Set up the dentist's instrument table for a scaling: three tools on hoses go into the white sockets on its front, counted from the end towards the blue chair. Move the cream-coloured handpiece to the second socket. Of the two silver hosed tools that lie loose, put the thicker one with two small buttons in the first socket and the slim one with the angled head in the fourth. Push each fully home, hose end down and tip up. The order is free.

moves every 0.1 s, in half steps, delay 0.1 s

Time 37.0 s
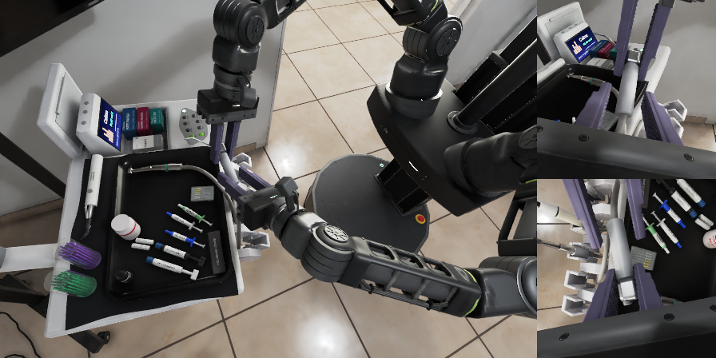C560 R484622333486592463420468449022e556548415 L490622324440538571580533550042e615603265

L539474453499498499492
L539478453499494493500e536486477
R506500497500508497500 L534488460500490489500
R513504491499522490500 L527496464499486484500
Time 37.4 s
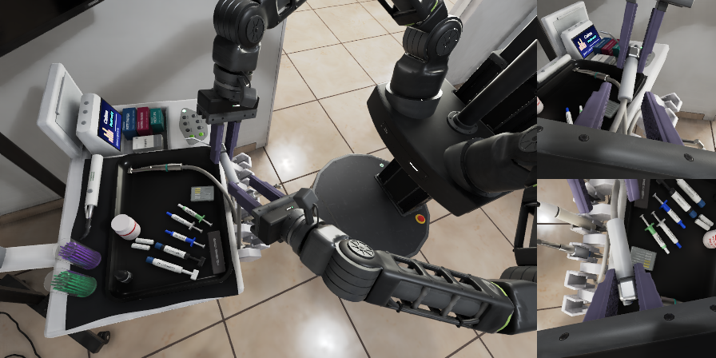C560 R484622333486592463420468449022e556548415 L497617315439540569580531552042e622600261

R518506484501530486500 L521502467499482482500
R519506485502532485500 L518506470499480479500
R520506484501534483500 L517508471500478476500
R519506485501534483500 L517510471498478474500
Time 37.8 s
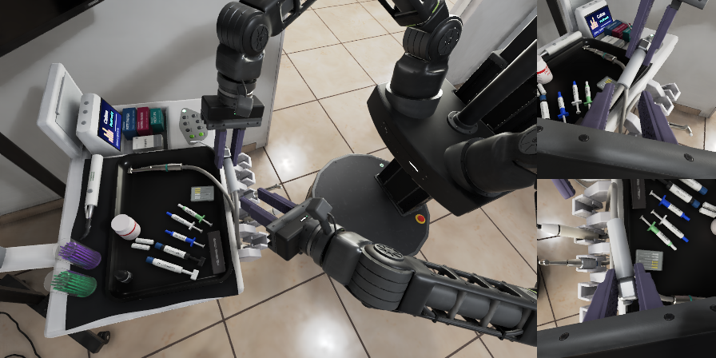C560 R487624330488594467409476466022e556548411 L502618307437548561575521562034e629592257

R520506484504532483500 L517512471498476474500
R520506484502532485500 L515510472498476474500
R520506484501534483500 L517510474498476474500
R519504485501534483500 L518512475498476474500
